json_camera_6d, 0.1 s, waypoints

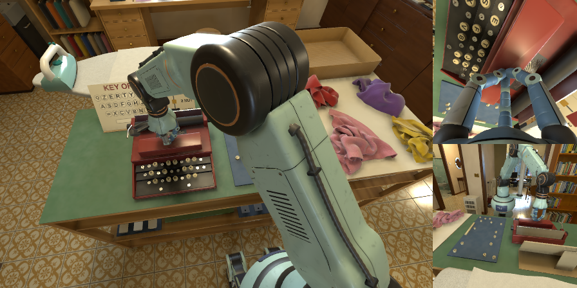R -171 -15 700, 0 55 83, -15 -82 55, 0, tips 0 -5 147, 7 5 147, -7 5 147. Base. Head -8 56. Camera 1516, 0 -56 -83
{"arm": {"position": [-0.171, -0.015, 0.700], "rotation": [-0.989, 0.123, -0.080, -0.147, -0.823, 0.549], "gripper": 0.000, "thumb": [0.000, -0.005, 0.147], "index": [0.007, 0.005, 0.147], "middle": [-0.007, 0.005, 0.147]}, "base": [0.000, 0.000, 0.000], "head": [-0.138, 0.980]}

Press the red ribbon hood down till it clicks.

{"arm": {"position": [-0.171, -0.011, 0.706], "rotation": [-0.987, 0.136, -0.081, -0.158, -0.820, 0.551], "gripper": 0.000, "thumb": [0.000, 0.007, 0.140], "index": [-0.008, -0.005, 0.137], "middle": [0.008, -0.004, 0.137]}, "base": [-0.001, 0.000, 0.000], "head": [-0.138, 0.978]}
